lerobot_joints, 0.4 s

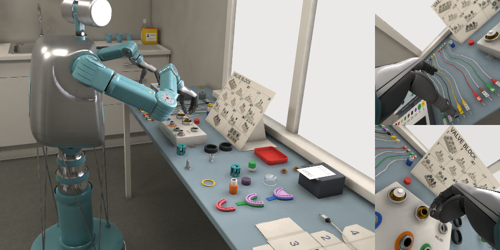R joints 68 16 -66 98 27 -95 68, 550 -42 120, 0 -1 -100, 100 -6 0, 3, tips 15 37 124, 24 55 125, 7 56 125. L joints 41 67 -29 129 51 -81 48, 464 311 165, 0 0 -100, -100 0 0, 96, tips 15 12 123, 21 -106 124, 4 -106 125. Torso joints 285. Base. Camera -110 -1646 716, 36 86 -36, 93 -37 3
{"right_j1.pos": 68.3, "right_j2.pos": 16.0, "right_j3.pos": -65.8, "right_j4.pos": 97.9, "right_j5.pos": 26.7, "right_j6.pos": -95.1, "right_j7.pos": 67.6, "right_grip.pos": 3, "right_thumb_x.pos": 15.5, "right_thumb_y.pos": 37.4, "right_thumb_z.pos": 123.8, "right_index_x.pos": 24.2, "right_index_y.pos": 55.5, "right_index_z.pos": 125.2, "right_middle_x.pos": 6.7, "right_middle_y.pos": 55.9, "right_middle_z.pos": 125.1, "left_j1.pos": 40.7, "left_j2.pos": 67.1, "left_j3.pos": -29.1, "left_j4.pos": 129.4, "left_j5.pos": 50.6, "left_j6.pos": -81.0, "left_j7.pos": 47.6, "left_grip.pos": 100, "left_thumb_x.pos": 15.1, "left_thumb_y.pos": 12.0, "left_thumb_z.pos": 123.1, "left_index_x.pos": 21.2, "left_index_y.pos": -105.6, "left_index_z.pos": 124.2, "left_middle_x.pos": 4.1, "left_middle_y.pos": -106.2, "left_middle_z.pos": 125.3, "t1.pos": 285.2, "forward.pos": 0.0, "left.pos": 0.0, "turn_left.pos": 0.0}

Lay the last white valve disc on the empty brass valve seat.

{"right_j1.pos": 67.8, "right_j2.pos": 14.1, "right_j3.pos": -66.6, "right_j4.pos": 95.3, "right_j5.pos": 25.2, "right_j6.pos": -93.5, "right_j7.pos": 68.0, "right_grip.pos": 0, "right_thumb_x.pos": 16.0, "right_thumb_y.pos": 46.0, "right_thumb_z.pos": 121.0, "right_index_x.pos": 22.9, "right_index_y.pos": 50.8, "right_index_z.pos": 123.5, "right_middle_x.pos": 6.4, "right_middle_y.pos": 52.0, "right_middle_z.pos": 123.2, "left_j1.pos": 40.7, "left_j2.pos": 67.1, "left_j3.pos": -29.0, "left_j4.pos": 129.4, "left_j5.pos": 50.6, "left_j6.pos": -80.9, "left_j7.pos": 47.6, "left_grip.pos": 100, "left_thumb_x.pos": 15.1, "left_thumb_y.pos": 12.0, "left_thumb_z.pos": 123.1, "left_index_x.pos": 21.2, "left_index_y.pos": -105.6, "left_index_z.pos": 124.2, "left_middle_x.pos": 4.1, "left_middle_y.pos": -106.2, "left_middle_z.pos": 125.3, "t1.pos": 285.2, "forward.pos": 0.0, "left.pos": -0.1, "turn_left.pos": 0.0}
